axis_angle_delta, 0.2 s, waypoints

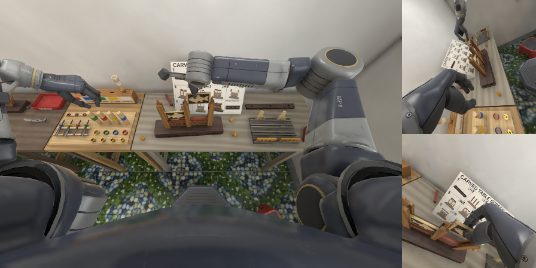R 520 28 283, 1 2 -100, 100 2 2, 3, tips 15 37 125, 24 54 125, 7 55 125, -10 43 56, -22 42 51. L 443 424 307, 3 -8 -100, -38 92 -9, 19, tips 15 -30 125, 24 -64 125, 7 -64 126, -10 -40 66, -21 -39 59. Base. Head 0 62. Camera 98 2 713, 47 0 -88, 0 -100 0

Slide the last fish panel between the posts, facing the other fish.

right position: 0.0 0.0 -3.4; gripper: 0.0; thumb: 0.2 1.6 -0.6; index: -0.2 -0.9 -0.3; middle: -0.1 -0.7 -0.4; ring: 0.0 0.0 0.0; little: 0.0 0.0 0.0
left gripper: 1.9; thumb: 0.0 0.0 0.0; index: 0.0 0.0 0.0; middle: 0.0 0.0 0.0; ring: 0.0 0.0 0.0; little: 0.0 0.0 -0.1
base: 0.0 0.0 0.0
